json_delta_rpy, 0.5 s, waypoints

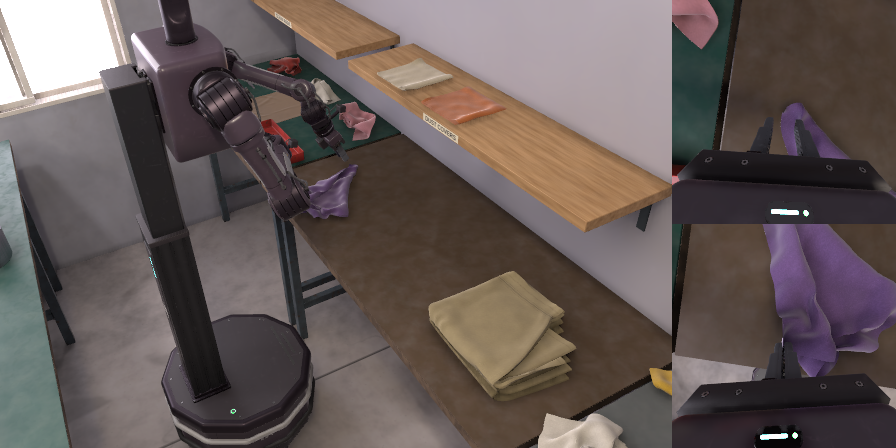R 319 96 37, 34 4 -94, 24 -97 4, 2. L 549 171 59, 43 -2 -90, 3 -100 3, 30. Base. Camera -274 -1549 1176, 33 73 -59, 89 -46 -7

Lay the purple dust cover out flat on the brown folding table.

{"right": {"position": {"x": 0.1, "y": 0.0, "z": -0.1}, "grip": 0.00}, "left": {"position": {"x": 18.6, "y": -1.0, "z": -42.7}, "rotation": {"roll": -0.1, "pitch": 0.5, "yaw": -6.5}}}
